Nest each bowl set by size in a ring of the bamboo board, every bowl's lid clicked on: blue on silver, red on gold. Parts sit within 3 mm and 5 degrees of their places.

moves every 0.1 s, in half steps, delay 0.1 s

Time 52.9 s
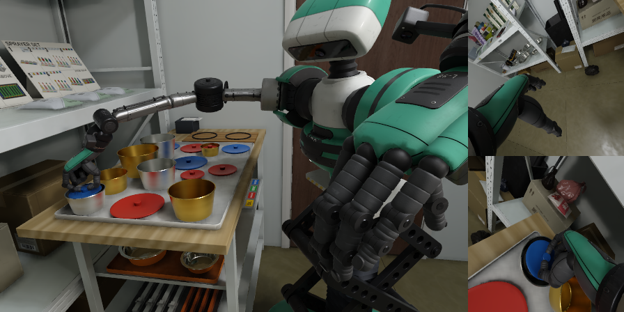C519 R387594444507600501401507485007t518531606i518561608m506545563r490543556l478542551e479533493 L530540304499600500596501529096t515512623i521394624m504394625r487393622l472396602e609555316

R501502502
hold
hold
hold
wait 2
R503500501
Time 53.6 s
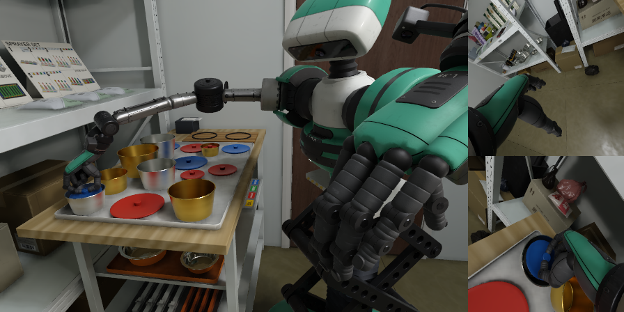C519 R387594444506600501401506485007t518531606i518561608m506545563r490543556l478542551e479533493 L530540304499600500596501529096t515512623i521394624m504394625r487393622l472396602e609555316

R503504501t500506498i502491495
Rt500502499i501497498
R502506499t500499500i500501500
R500506500
Rt500498500i499502501
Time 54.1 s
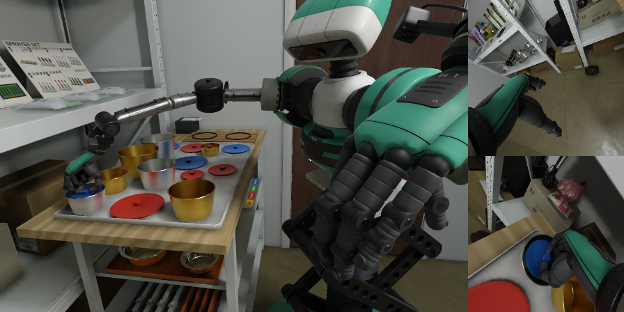C519 R387595444506600501401506485010t518529607i518562607m506545563r490543556l478542551e479534494 L530540304499600500596501529096t515512623i521394624m504394625r487393622l472396602e609555316

Rt500498500
R500502500t500498499i500503501
R500492500
R500476500t499498500i499505501
R500454500t499497500i499507500m500499505r500500503l500499501
R502440499i499504500m500498507r500497506l501498505
R502444499m500498508r500499504l500499504
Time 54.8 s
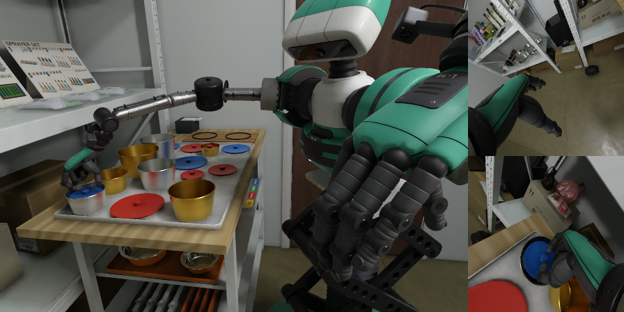C519 R387589444506600501401506485016t517525606i517569608m506544566r490543558l478541551e479530494 L530540304499600500596501529096t515512623i521394624m504394625r487393622l472396602e609555316

R502458499m500500506r500498505l501499506
R501478502r500499505
Rr500499503l501499504
R500500500m500500501r500500502
hold
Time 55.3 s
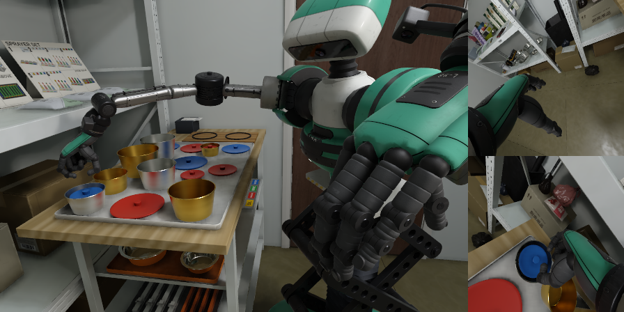C519 R387582444506600501401506485017t517525606i517570608m506544573r490540565l479539559e479528495 L530540304499600500596501529096t515512623i521394624m504394625r487393622l472396602e609555316

hold
hold
R504490519
R508480543500504500500
R513474576500506500500e513478569
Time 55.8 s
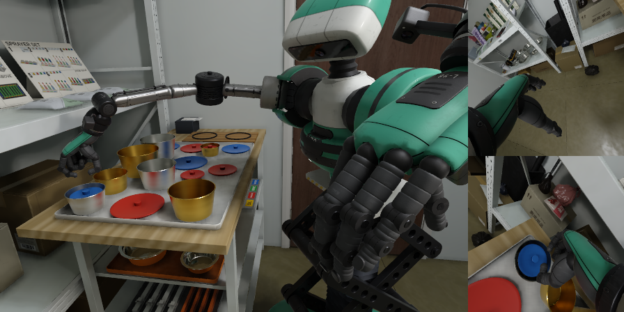C519 R388580448506600501401506486017t517525606i517570608m506544574r490540566l479539560e480527498 L530540304499600500596501529096t515512623i521394624m504394625r487393622l472396602e609555316

R519480596500508500500e523480586
R521486609500508500500e530486593
R522490611500508500500e534490588
R521492612500510500500
R521494612500510500500
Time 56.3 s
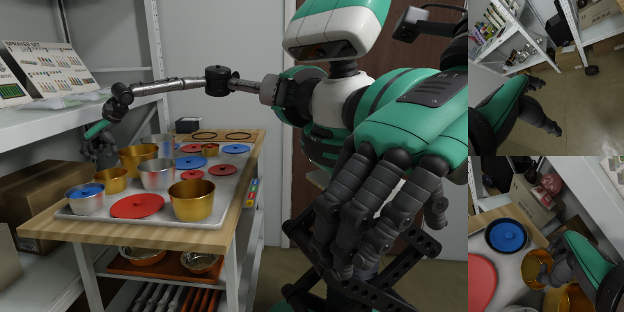C519 R393576474505600501400505493017t517525606i517570608m506544574r490540566l479539560e487524521 L530540305499600500596501529096t515512623i521394624m504394625r487393622l472396602e609555316

R522496611500508500500
R522496611500508500500
R522496611500508500500
R521498612500508500500
R519498610500508500500e547508551
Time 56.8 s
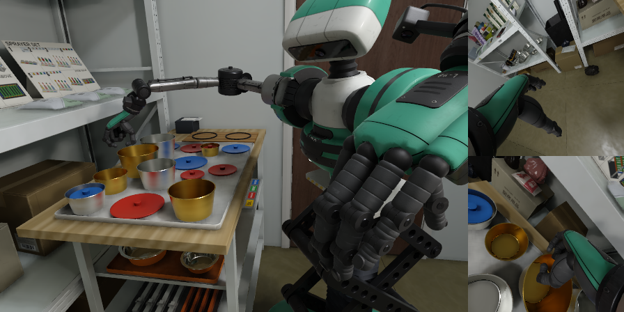C519 R398575503504600500400504501017t517525606i517570608m506544574r490540566l479539560e498527538 L530540305499600500596501529096t515512623i521394624m504394625r487393622l472396602e609555316

R519500610500510500500e545506544
R522498611501510502500
R522500611501508502500
R521500612500508500500
R519500610500508500500
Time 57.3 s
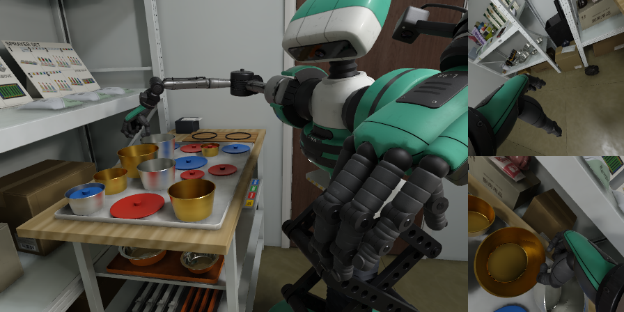C519 R404575531503600500400503509017t517525606i517570608m506544574r490540566l479539560e509530548 L530540305499600500596501529096t515512623i521394624m504394625r487393622l472396602e609555316

R521500609500510500500
R521500609501510502500
R522502611501508502500
R521506612501508502500
R519512610498508501500
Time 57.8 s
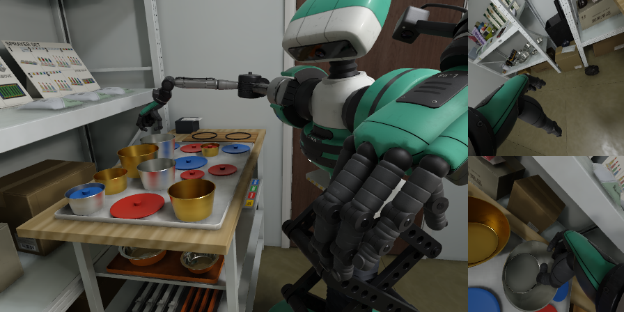C519 R409576560502600500401502517017t517525606i517570608m506544574r490540566l479539560e516533552 L530540304499600500596501529096t515512623i521394624m504394625r487393622l472396602e609555316

R520518607501508502500
R520528605501508502500
R520542600501510502500
R516562588501510502500
R512574571501508502500e484506491
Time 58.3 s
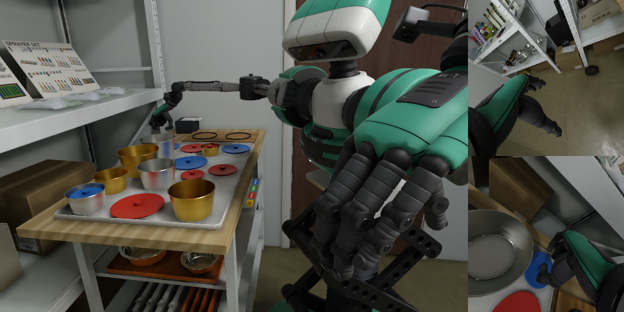C519 R414585586501600500403501524017t517525606i517570608m506544574r490540566l479539560e516535552 L530540305499600500596501529096t515512623i521394624m504394625r487393622l472396602e609555316

R508572543501506502500
R502554521502506503500
R502534506501504502500
hold
hold
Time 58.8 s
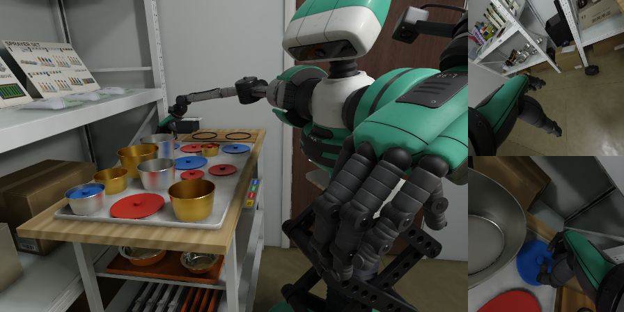C519 R415598592500600500404500528017t517525606i517570608m506544574r490540566l479539560e514537551 L530540305499600500596501529096t515512623i521394624m504394625r487393622l472396602e609555316

hold
hold
R500518500
R500536500t500502500i500497500
R500542500t500505500i500495500
R499532503
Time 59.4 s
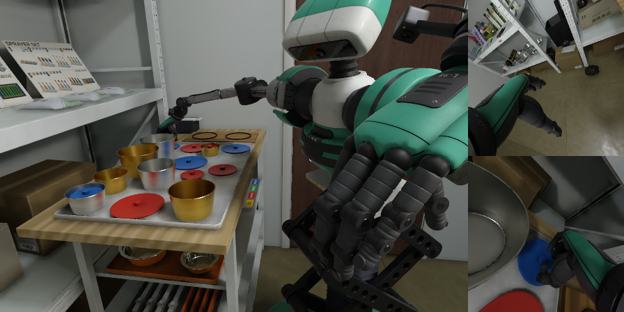C519 R415602592500600500404500528015t517526606i517568608m506544574r490540566l479539560e512539550 L530540304499600500596501529096t515512623i521394624m504394625r487393622l472396602e609555316

R499518503i500495500
Ri501495500
R502502499t500497500
Ri501495500
Rt500502499i500499499
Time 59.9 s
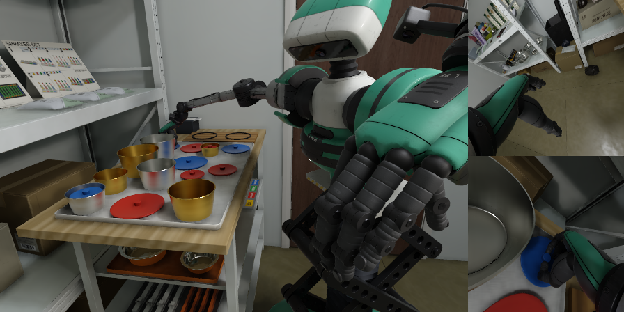C519 R415605592499600500404499528010t517527606i518561608m506544574r490540566l479539560e512539550 L530540304499600500596501529096t515512623i521394624m504394625r487393622l472396602e609555316

R500498500t500506498i500497498m500500498r500500498l500500498
R502478499t501509497i501495497m500500497r500500497
R500450500t501506498m500500497r500500497l501500497
R500420500t500506498i501492497m500500497r500500497
R500402500t500506498m500500497r500500497l501501497
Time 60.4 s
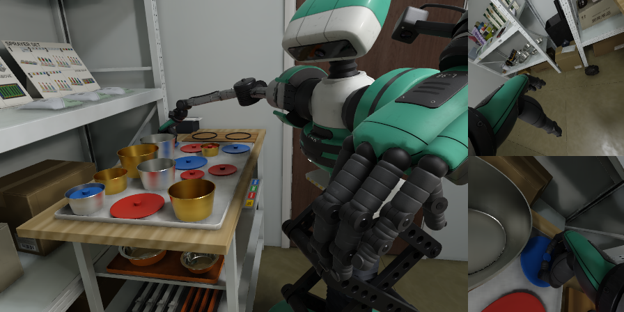C519 R415599592500600500404500528007t518531606i518561607m506544571r490540563l479539557e514537551 L530540305499600499596501529096t515512623i521394624m504394625r487393622l472396602e609555316

R501392497500498500500m500500497r500500497
R500392493m500500497r500500497l500500498
R495402472499496498500m500500497r500501497l500500498
R490418446499492498500
R485446418502490499500m500500497r500501498l500501498
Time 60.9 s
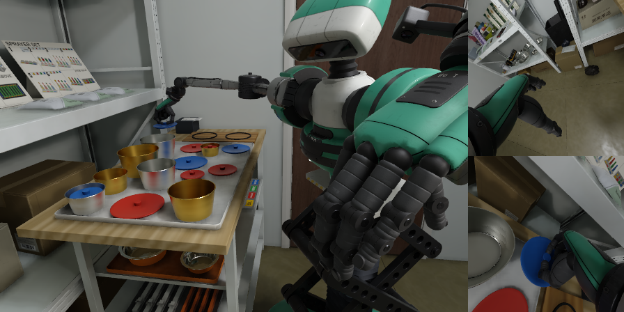C519 R414573588500600500403500526006t518531606i518561608m506544566r490541558l479540553e516533552 L530540305499600499596501529096t515512623i521394624m504394625r487393622l472396602e609555316

R482470399502492499500
R479488388500492500500e502494503
R478496386499490498500m500501499r499501499l500501499e494492499
R479500388499490498500e489492495
R479502388500492500500e483494492
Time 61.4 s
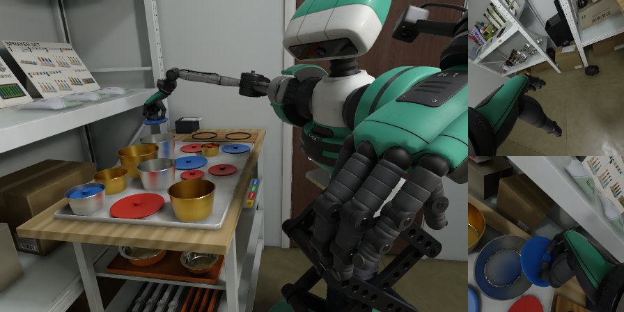C519 R409567562500600501402500518007t518531606i518561608m506544563r490542556l478541551e516531552 L530540305499600499596501529096t515512623i521394624m504394625r487393622l472396602e609555316

R478500386498492501500e480492489
R478500386498490501500e474488484
R479502388500490500500e471486479 Le503500501
R479502388500490500500e464486476
R479502388500492500500e462486473
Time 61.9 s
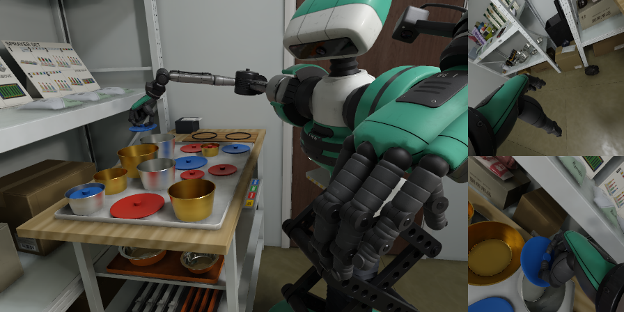C519 R404568533500600501401500510007t518531606i518561608m506545563r490542556l478541551e509528548 L530540305499600499596501529096t515512623i521394624m504394625r487393622l472396602e609555316

R479502388500492500500e460484469
R479502388500492500500e458482463
R479504388500490500500e457484459
R479504388498490501500e457486454
R479504388498492501500e457486452
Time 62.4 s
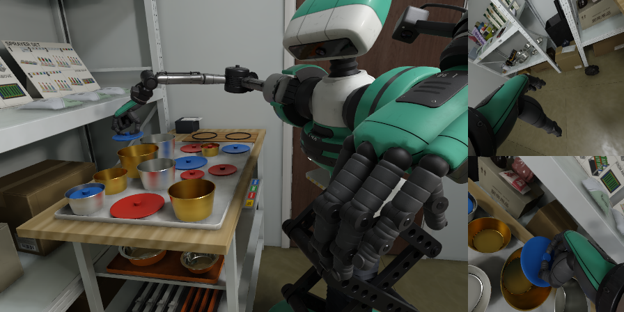C519 R398568504500600501400500502007t518531606i518561608m506545563r490542556l478541551e499524538 L530540305499600499596501529096t515512623i521394624m504394625r487393622l472396602e609555316

R479506388500492500500e456486443
R479506388500490500500e457488437
R479508388500490500500
R479508388498492501500
R479512388498492501500
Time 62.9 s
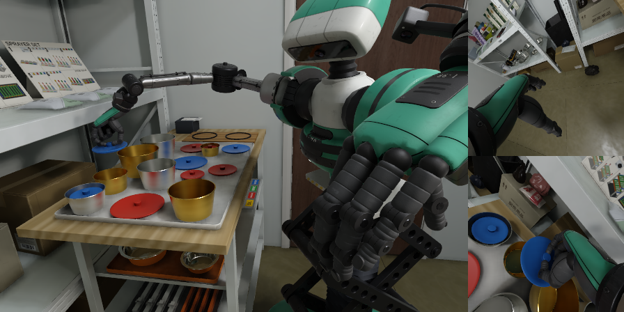C519 R393570475500600500400500494007t518531606i518561608m506545563r490542556l478541551e488522521 L530540304499600499596501529096t515512623i521394624m504394625r487393622l472396602e609555316

R481516390501492502500
R480520393501490502500e471504415
R481526397499490503500
R485530421498492501500
R491532448
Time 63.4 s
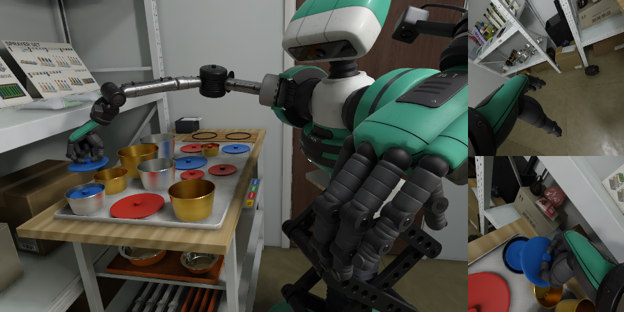C519 R388576448500600500401500486007t518531606i518561608m506545563r490542556l478541551e480525500 L530540304499600499596501529096t515512623i521394624m504394625r487393622l472396602e609555316

R495520479
hold
hold
hold
hold
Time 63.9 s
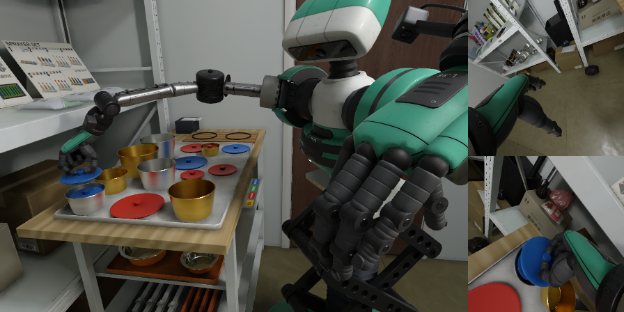C519 R387579443500600500401500485007t518531606i518561608m506545563r490542556l478541551e480527497 L530540305499600500596501529096t515512623i521394624m504394625r487393622l472396602e609555316

R501514502t499506497i502489494r500501500
R501530504t500510495i503486492
R501544504
R499544503t501512495i503485492
R500538500
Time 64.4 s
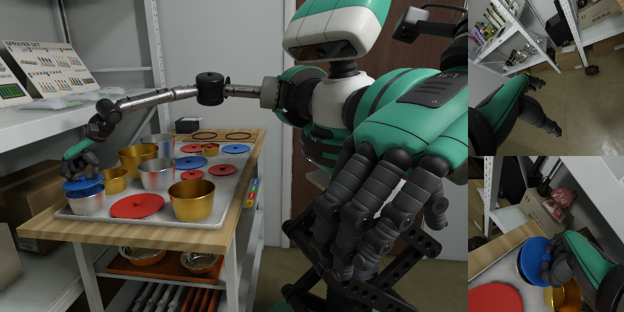C519 R387587444500600500401500485006t517531606i520561608m506545563r490543556l478541551e479530498 L530540305499600500596501529096t515512623i521394624m504394625r487393622l472396602e609555316

R500530500
R500524500501498502500
R503528501
R503532501t502512494i499487493e499506496
R501542502
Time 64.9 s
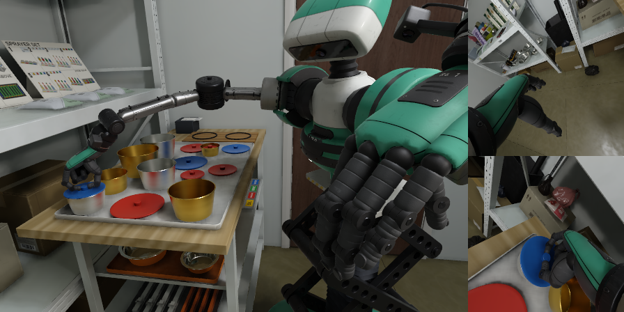C519 R387592444498600499401498485006t515532606i520561607m506545563r490543556l478541551e479532498 L531540305499600500596501529096t515512623i521394624m504394625r487393622l472396602e609555316

R499542503t503513494
hold
R499540506
hold
R499532506
